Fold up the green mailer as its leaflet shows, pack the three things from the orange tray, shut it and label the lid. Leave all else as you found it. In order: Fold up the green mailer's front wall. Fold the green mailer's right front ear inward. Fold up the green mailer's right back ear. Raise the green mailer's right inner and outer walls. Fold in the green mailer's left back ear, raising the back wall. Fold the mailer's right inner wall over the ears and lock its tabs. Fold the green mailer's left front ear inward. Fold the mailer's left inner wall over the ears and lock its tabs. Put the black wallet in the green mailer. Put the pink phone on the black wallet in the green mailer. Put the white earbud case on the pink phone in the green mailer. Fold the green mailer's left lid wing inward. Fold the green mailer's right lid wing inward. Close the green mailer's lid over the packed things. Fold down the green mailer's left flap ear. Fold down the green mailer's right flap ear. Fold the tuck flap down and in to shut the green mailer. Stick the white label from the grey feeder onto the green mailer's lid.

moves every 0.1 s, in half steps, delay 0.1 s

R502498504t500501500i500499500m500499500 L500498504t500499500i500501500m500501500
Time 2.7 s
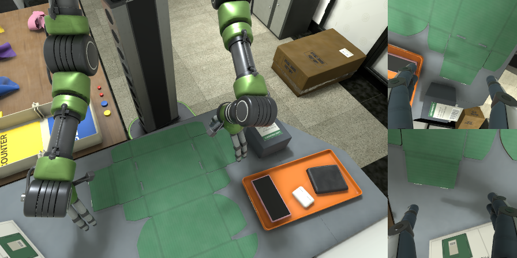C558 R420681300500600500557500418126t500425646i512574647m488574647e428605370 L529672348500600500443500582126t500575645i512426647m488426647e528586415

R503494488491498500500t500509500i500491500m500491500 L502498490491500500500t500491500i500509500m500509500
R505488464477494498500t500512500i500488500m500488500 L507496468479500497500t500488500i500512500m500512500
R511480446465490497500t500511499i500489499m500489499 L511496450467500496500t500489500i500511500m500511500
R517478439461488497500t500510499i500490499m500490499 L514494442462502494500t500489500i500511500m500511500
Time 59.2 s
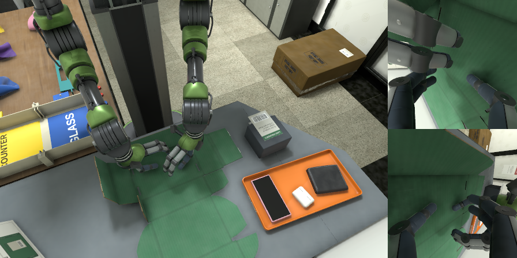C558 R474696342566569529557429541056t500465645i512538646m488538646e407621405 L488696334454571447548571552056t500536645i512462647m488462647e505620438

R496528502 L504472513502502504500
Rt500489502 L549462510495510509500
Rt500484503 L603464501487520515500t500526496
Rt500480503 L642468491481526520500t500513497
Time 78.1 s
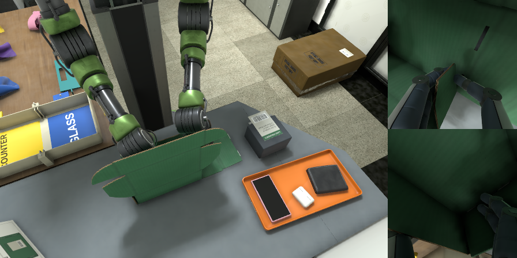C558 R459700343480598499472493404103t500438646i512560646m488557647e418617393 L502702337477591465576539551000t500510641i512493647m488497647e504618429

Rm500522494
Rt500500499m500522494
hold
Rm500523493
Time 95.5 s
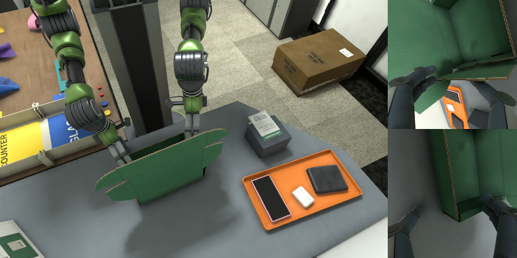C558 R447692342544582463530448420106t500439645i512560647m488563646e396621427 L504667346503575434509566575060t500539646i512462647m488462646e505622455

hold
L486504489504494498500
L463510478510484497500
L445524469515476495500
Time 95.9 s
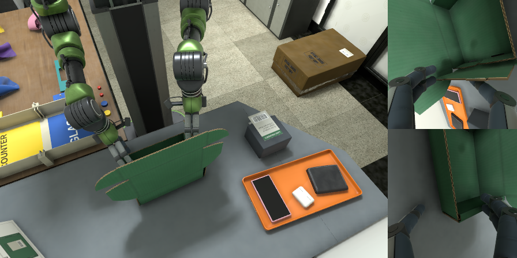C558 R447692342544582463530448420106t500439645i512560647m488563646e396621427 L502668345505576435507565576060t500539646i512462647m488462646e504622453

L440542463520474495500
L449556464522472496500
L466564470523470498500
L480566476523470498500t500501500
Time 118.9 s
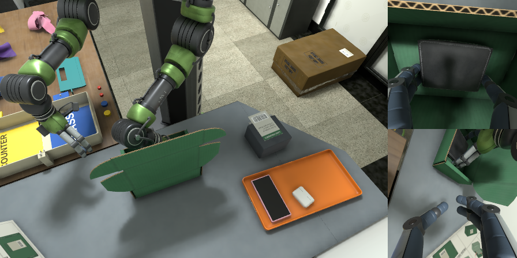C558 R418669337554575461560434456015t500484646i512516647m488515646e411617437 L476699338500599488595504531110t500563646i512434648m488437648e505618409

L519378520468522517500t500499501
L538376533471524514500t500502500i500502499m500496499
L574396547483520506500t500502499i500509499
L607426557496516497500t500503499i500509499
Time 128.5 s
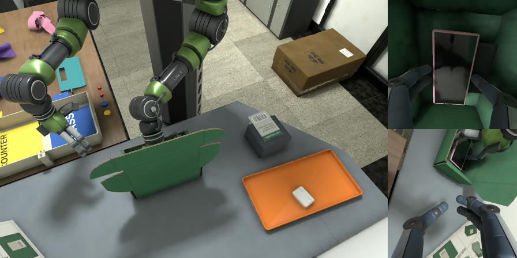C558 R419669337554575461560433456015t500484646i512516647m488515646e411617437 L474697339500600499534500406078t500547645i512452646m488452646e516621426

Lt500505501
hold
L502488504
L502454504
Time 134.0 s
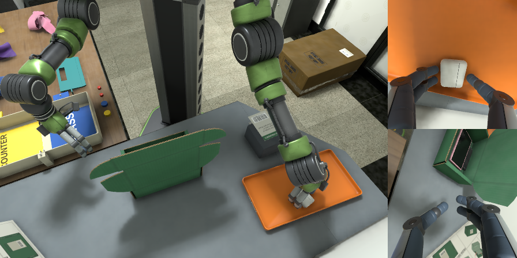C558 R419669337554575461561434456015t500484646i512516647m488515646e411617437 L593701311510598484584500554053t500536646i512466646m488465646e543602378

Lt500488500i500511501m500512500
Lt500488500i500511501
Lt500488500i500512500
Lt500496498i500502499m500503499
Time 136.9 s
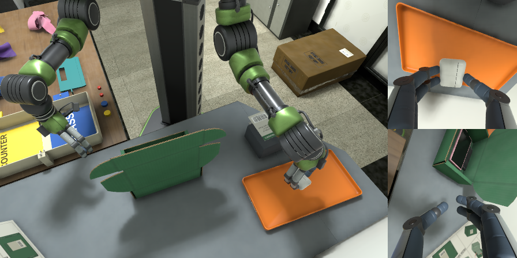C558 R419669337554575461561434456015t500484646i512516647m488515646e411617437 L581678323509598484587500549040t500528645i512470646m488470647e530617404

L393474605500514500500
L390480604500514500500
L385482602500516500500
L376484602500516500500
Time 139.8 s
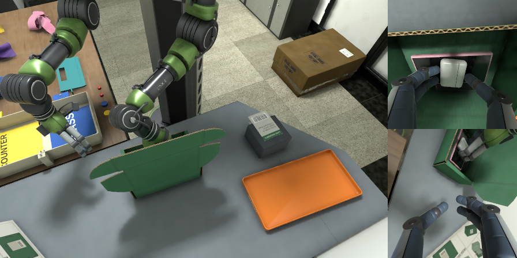C558 R419669337554575461561433456015t500484646i512516647m488515646e411617437 L476694339503598481598501520049t500533646i512468645m488466647e507619414

Li500493501
Li500492501
R502500514499506498500 L501498502
R504502545496518497500 L501484502498502501500i500491502
R508506576496532495500 L502464504494504505500
R510506595493540495500 L502434508486510513500t500502500i500498501
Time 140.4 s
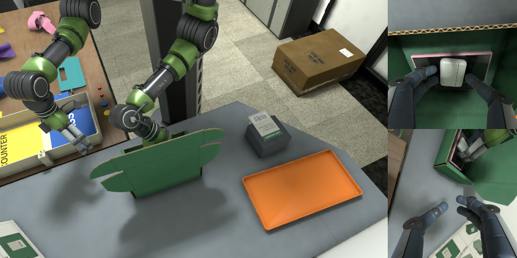C558 R419670343551574456556432452015t500484646i512516647m488515646e412619445 L476692339502598480598502519053t500533646i512460647m488466647e508620415

R514506602492544493500 L504418513484510526500t500493500i500507500m500507500
R514506602492544493500 L506424517489500541500t500488500i500511499m500512500
R513508600492544493500 L509444518496488555500t500488500i500512499m500512500
R512510599490544494500 L509460518503480565500t500489500i500513500m500512500
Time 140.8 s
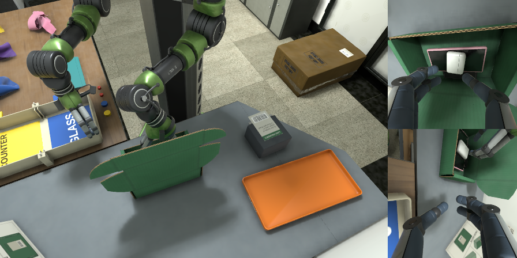C558 R421671360541569440539428443015t500483646i512516647m488515646e415622468 L476680341482595473596523517034t500523646i512469647m488476647e516621425

R511510597491544495500 L510470520505478571500t500495500i500512500m500505500
R512510599491544495500 L508472521504480573500t500496500i500512500m500505500
R514508598489544496500 L509472522503480574500t500497499i500502499m500503499
R513508600489544496500 L508472525498482574500t500499500i500502500m500502500
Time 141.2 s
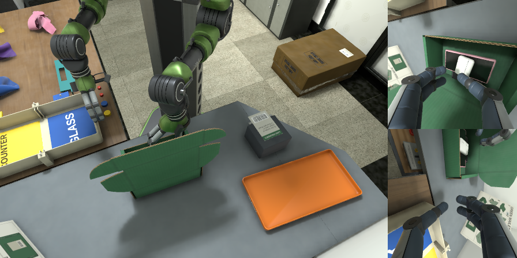C558 R422672375525565428521424439015t500483646i512516647m488515646e416618491 L477675344447580472575559529018t500517645i512482647m488483646e522622436

R511506588490538498500 L506474522496486564500t500497499i500503499m500502499
R506504557495524498500 L504482513496492542500t500492497i500508498m500506498
R503502525497512499500 Lt500501500i500500501m500499500
R500500504 L500498500t500497499i500502499m500503499
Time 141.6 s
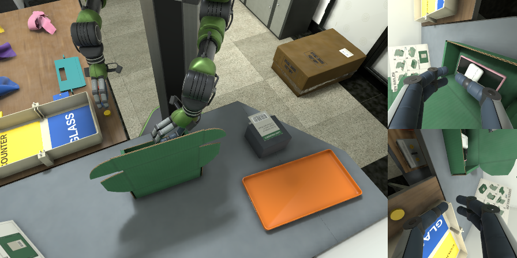C558 R424673387512562422510421439015t500483646i512516647m488515646e412613504 L477671347429562467553579532009t500512644i512485646m488486645e522621444

Lt500504502i500499501m500498501
R500500500 Lm500499501
hold
hold
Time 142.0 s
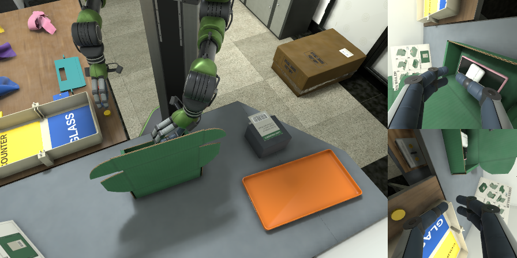C558 R424673387512562422510421439015t500483646i512516647m488515646e412613505 L477671347428561467553579532014t500516645i512484647m488485646e522621445

L502500504t500501500
R500500504 L502502504
L502502504
hold
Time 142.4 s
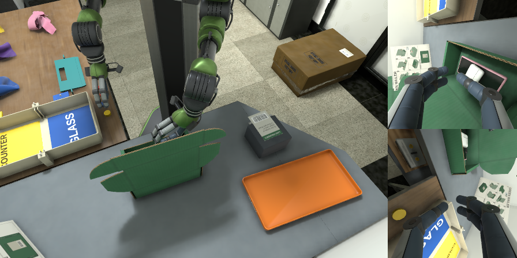C558 R424673387512562422510421439015t500483646i512516647m488515646e412613505 L477671347428561467553579532015t500517646i512484647m488484646e522621445

hold
hold
B501499505
B502496516
B504492529
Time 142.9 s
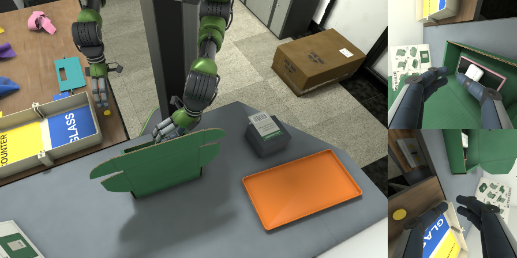C558 R424673387513562422510421439015t500483646i512516647m488515646e410613503 L478671347429561466552579533015t500517645i512484647m488484646e522621446

B506488542
B509485553
B510482562
R497500499 B511481569
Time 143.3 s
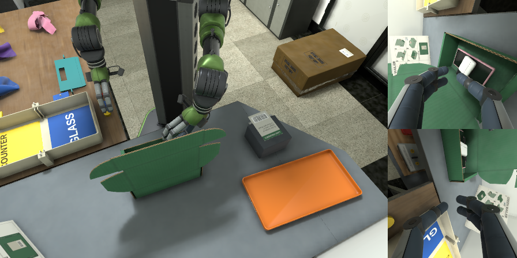C558 R430673379523562425519421441015t500483646i512516647m488515646e399613492 L488671348434561457547579539015t500517645i512484647m488484646e518621452

B512480574
B513479576
B512479576
B512480574
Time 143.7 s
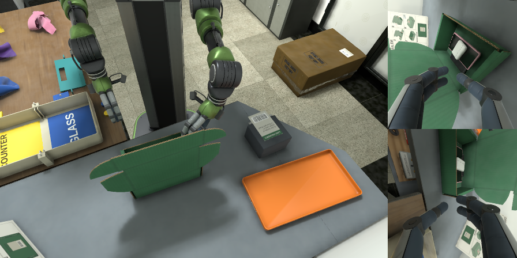C558 R440673369539562432531421447015t500483646i512516647m488515646e385613472 L504671351445561443538579549015t500517645i512484647m488484646e510621459

B511481569
B510483561
B508486552
B507489541
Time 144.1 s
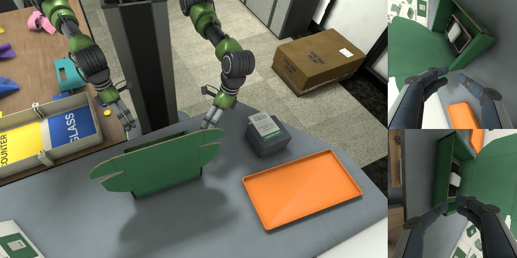C558 R451673362552562441541421454015t500483646i512516647m488515646e378613453 L517671357457561434527579555015t500517645i512484647m488484646e503621464

B504492529
B502496516
hold
hold
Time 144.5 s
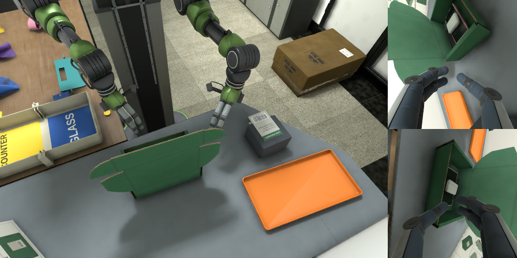C558 R456673360556562445544421457015t500483646i512516647m488515646e376613447 L523671360462562431523579557015t500517645i512484647m488484646e501621465

hold
hold
hold
hold
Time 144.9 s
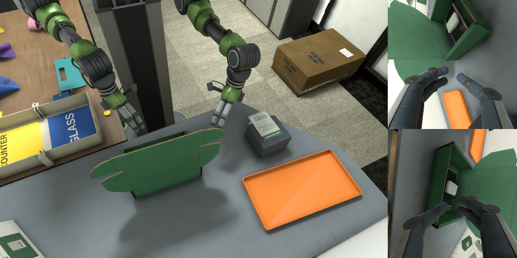C558 R456673360556562445544421457015t500483646i512516647m488515646e376613448 L523671360462561431523579557015t500517645i512484647m488484646e501621465

R526508481496500497500 L519512448486494511500
R551516462495500494500 L540524399469488524500
R569524449492502493500 L555528365459490535500
R568528447494502492500 L549522363458498538500
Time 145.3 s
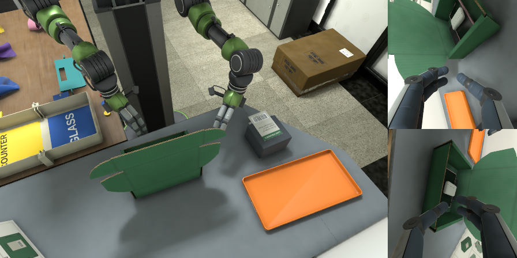C558 R461675357557559443542419458015t500483646i512516647m488515646e380616442 L526673350460551424515586549015t500517645i512484647m488484646e505622456

R552532460 L513512389466502532500
R532536478498500496500 L476504423476504523500
R513540494 L461500461
R501538502 L471496490
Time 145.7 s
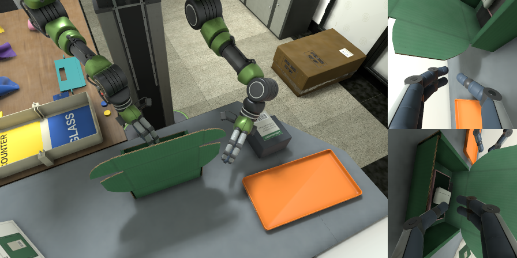C558 R470681349558556442540417460015t500483646i512516647m488515646e385618436 L528676331452528417499595533015t500517645i512484647m488484646e512621444

R497530504 L477498518
Rt500494502 L478502537
Rt500488504 L477506549
Rt500484505 L475506554
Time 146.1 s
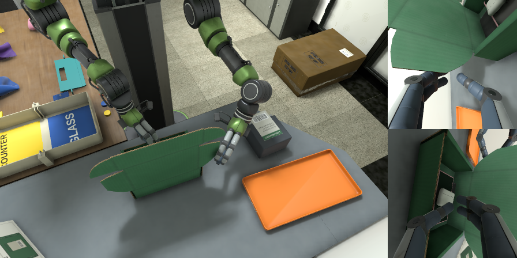C558 R469683350558557442540418460003t500495641i512516647m488515646e385618435 L523675334452526416498595531015t500517645i512484647m488484646e509621449

Rt500481506 L463514562
Rt500479506 L447520566502498499500
Rt500477506 L432518557511486495500
Rt500476506 L427506538522474490500
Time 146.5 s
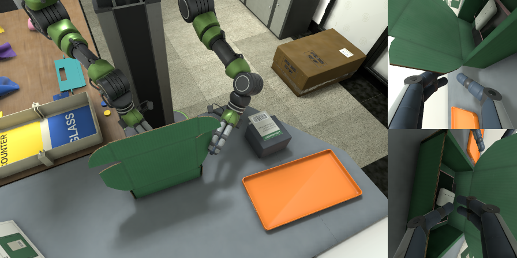C558 R469683350558557442541418460005t500493642i512516647m488515646e386619435 L517678345453527416498595532016t500517645i512482647m488484646e503621460

Rt500475506 L433482499520474490500i500504499
Rt500474506 L442464463
Rt500473505 L447464437i500504499
Rt500473505 L451474422
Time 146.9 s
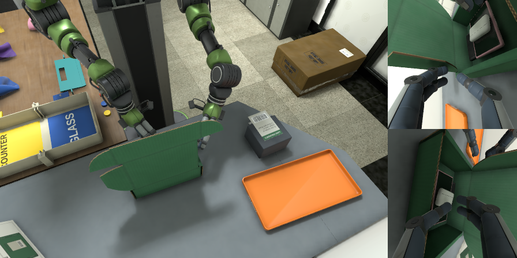C558 R470682350558557442541418460010t500489644i512516647m488515646e386619435 L506675345465538414498591541014t500517645i512486646m488484646e504621465

Rt500473505 L459490415
Rt500473504 L472502414i500496501
Rt500473504 L487512418
Rt500472504 L497518424m500497502
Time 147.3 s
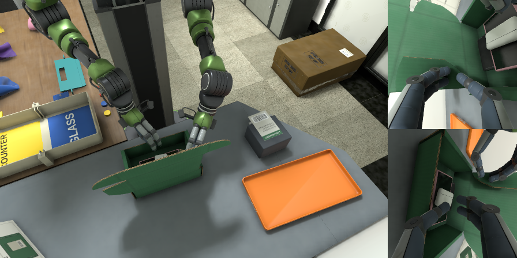C558 R470682349558557442541418460012t500486645i512516647m488515646e386619435 L500673331466537414497591541013t500517645i512486646m488487645e507622454

L503518438m500496502
Rt500472504 L505516455m500495503
L507510472
L506504484m500499500
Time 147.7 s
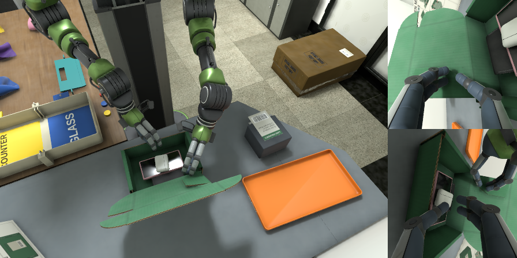C558 R470682349558557442541418460013t500485645i512516647m488515646e386619435 L500676323465538414497591541013t500515644i512485646m488484647e508621446

Rt500472504 L503494510t500503501m500501499
L502482537
Rt500471503 L506478559t500503502
R494528505496500497500 L514480571
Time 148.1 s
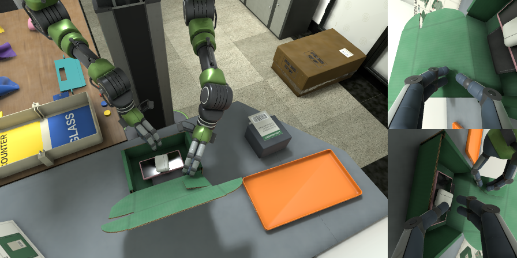C558 R470682349558557442540418459014t500484645i512516647m488515646e386619435 L500674326465538414497591541014t500516645i512485646m488484646e507622451

L524486568
L535490559
Rt500472503 L541496543t500499499
L543500530i500499501
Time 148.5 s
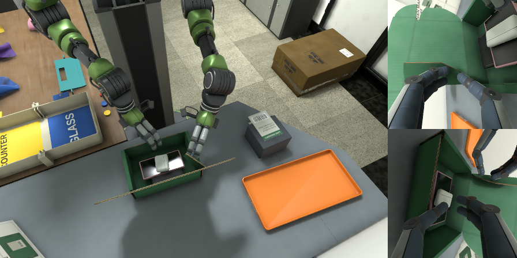C558 R470681349558557442540418460015t500483645i512516647m488515646e386619435 L504671337465538414497591541016t500518646i512485646m488485646e505621461

L532502516
hold
hold
hold
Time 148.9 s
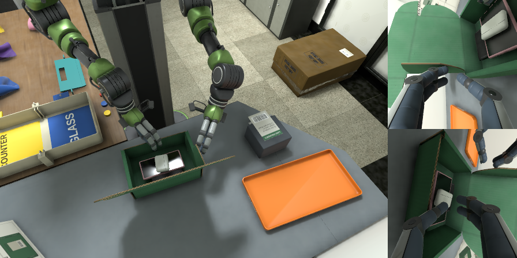C558 R470681349558557442541418460015t500483645i512516647m488515646e386619435 L509671340465537414497591541015t500517645i512484647m488485646e504621462

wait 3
L502502495
L501502493
L501502493
hold
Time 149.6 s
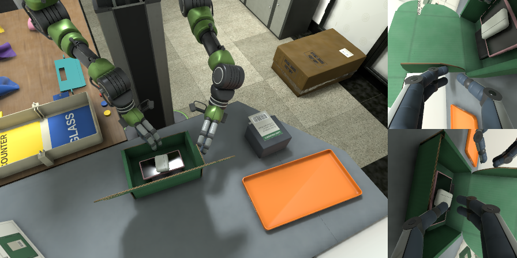C558 R470681349558557442541418460015t500483645i512516647m488515646e386619435 L509672340465537414497591541015t500517645i512484647m488485646e504621461

hold
Li500500499
hold
L502500499
R492520506 L511496508
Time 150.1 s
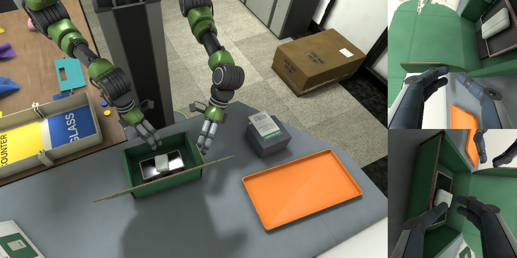C558 R470681349558557442541418460015t500483645i512516647m488515646e386619435 L509672340465537414497591541015t500517645i512485646m488485646e504621461

R492510506 L517490521503502496500
R492500506t500473503 L484492541506496490500
R492492506 L439496558510490484500
R490486507t500481502 L395502568513484480500
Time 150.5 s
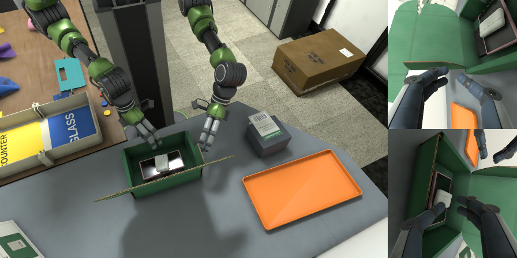C558 R471680349558557442540418460024t500474647i512516647m488515646e385619435 L510671344467541415500590543015t500517645i512484646m488485646e503621468

R483480506t500487501 L377504566514484478500
R454472496497494495500t500495500 L377512544513484480500
R418464482496486491500t500504500 L384520514511484486500
R392462470495480489500t500517498 L397530490510484489500
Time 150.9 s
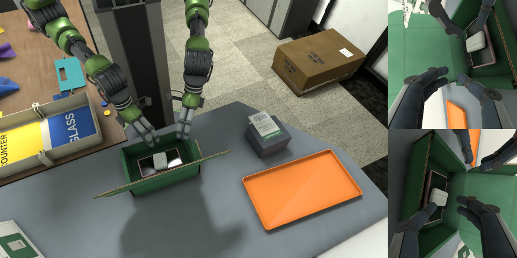C558 R466676349560556443540417461038t500461649i512516647m488515646e384617441 L490672353481551416506586550015t500517645i512484646m488485646e511619475

R387466459495478489500t500520497 L408536480509486491500
R402476441497480490500t500516497 L430538480506490495500
R421488418498484492500 L455542486505494497500
R438500399501486493500 L479544493
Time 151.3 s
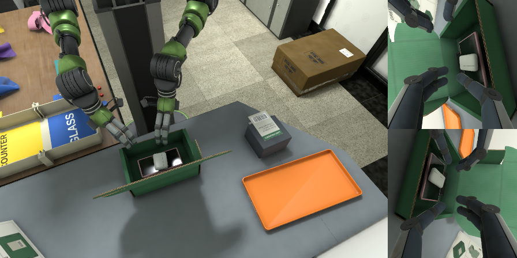C558 R448671342570550450539414467017t500481646i512516647m488515646e396617445 L475678350491555417506583555015t500517645i512484646m488485646e512621465

R446506388502486495500 L493544499
R451506384502486495500 L498532501
R452508383503488496500
R453510380502488495500 Lt500508502
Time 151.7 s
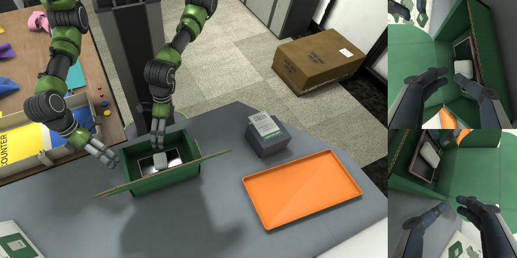C558 R439671323576548456538412470016t500483646i512516647m488515646e402621425 L474682350491557419507582557008t500509644i512484646m488485646e511621463

R457514379503488492500 L499524498t500511503i500500501
R481526378501488479500 Lt500513503
R510540382497488466500 Lt500515503
R544538416496492464500 Lt500516504
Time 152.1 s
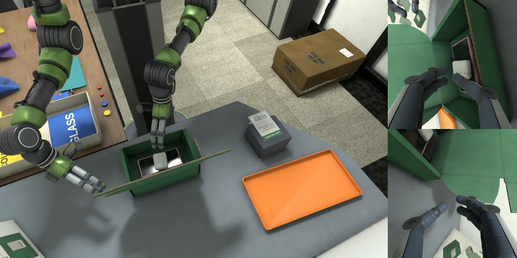C558 R434674303583542463533410472016t500483646i512516647m488515646e401620400 L474682350491559420507581559007t500509643i512484647m488485646e511621462

R563526461497494470500 Lt500517503
R551508509498498483500 Lt500517503
R525492539 Lt500518503
R500484555 Lt500518503
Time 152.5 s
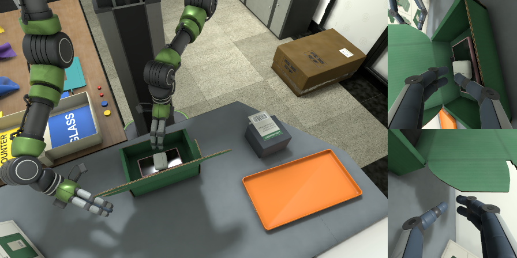C558 R443678297590527465518405475016t500483646i512516647m488515646e401619394 L474682349490560420507580559011t500512644i512484647m488485646e511621462

R490482558 Lt500518503
R490488543 Lt500518503
R495494522 Lt500518503
hold
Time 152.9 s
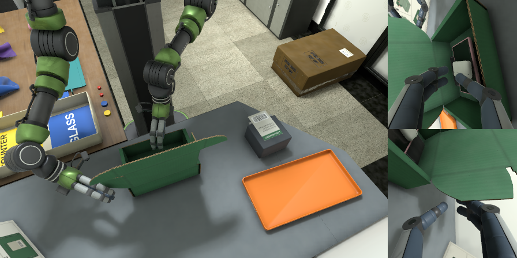C558 R441675305590526465518405475015t500483646i512515647m488515646e401620403 L473682350491560420507580559014t500515645i512484647m488485646e510621462

Lt500517503
Lt500517503
R503500501500500500500
R502500517
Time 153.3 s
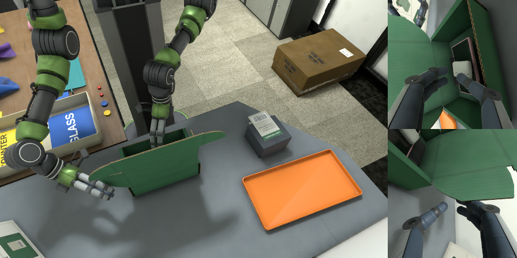C558 R441675305590526465518405475015t500483646i512515647m488515646e401620403 L473682350491560420507580559015t500517646i512484647m488485646e510621462

R501500548
R509498573503506505500i500500499
R528492580509522518500
R547482560511528523500 Lt500515502
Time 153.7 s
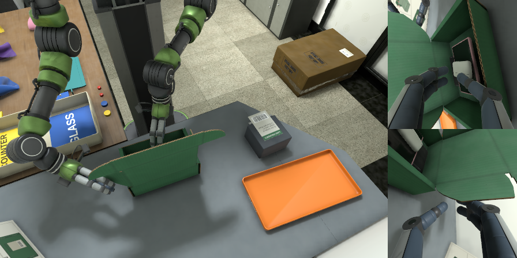C558 R442675313589528464518405473015t500483646i512515646m488515646e402622415 L473682350491560421507580560016t500517646i512484647m488485646e510621462

R564474522507522519500i500501500
R576476488i500502501
R587488469501504502500i500503502
R587504460i500505502
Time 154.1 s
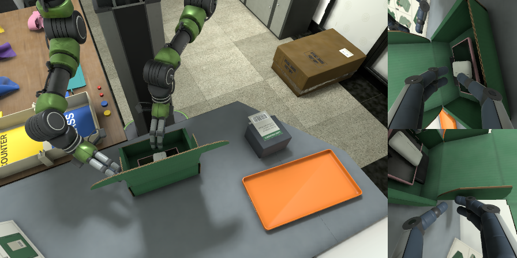C558 R452671317581538455524409467014t500483646i512512645m488515646e402622420 L473682350491559420507580559016t500517646i512484647m488485646e510621462

R580520459i500506503 Lt500514502
R567530454
R553540454i500500501
R539542457i500498499
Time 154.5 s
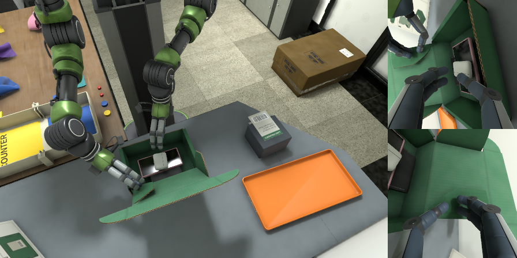C558 R465674310581537455524409467014t500485645i512518648m488515646e404621410 L473682350491560420507580559016t500517646i512484647m488485646e510621462

R525536464
R515528475t500496502
Rt500495502
R499506498t500494502 Lt500513501
